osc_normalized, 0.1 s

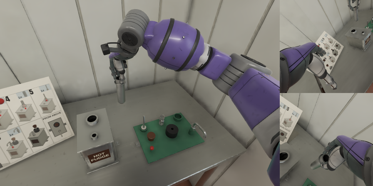R 547 -169 1140, 0 0 -100, 100 7 0, 26, tips 15 25 124, 24 65 125, 6 67 125, -10 42 56. L 392 332 1198, 0 0 -100, -90 44 0, 96, tips 15 12 123, 21 -106 124, 4 -106 125, -13 -107 122. Base. Head -27 38. Camera 109 -39 1422, 70 -35 -62, -45 -89 0

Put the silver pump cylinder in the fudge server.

[-0.007, 0.144, 0.022, -0.001, 0.003, 0.027, 0.77, 0.000, 0.000, 0.000, 0.000, 0.000, 0.000, 0.000, 0.000, 0.000, 0.000, 0.000, 0.000, 0.000, 0.000, 0.000, 0.000, 0.000, 0.000, -1.00, 0.000, 0.000, 0.000, 0.000, 0.000, 0.000, 0.000, 0.000, 0.000, 0.000, 0.000, 0.000, 0.000, 0.000, 0.000, 0.000, 0.000]
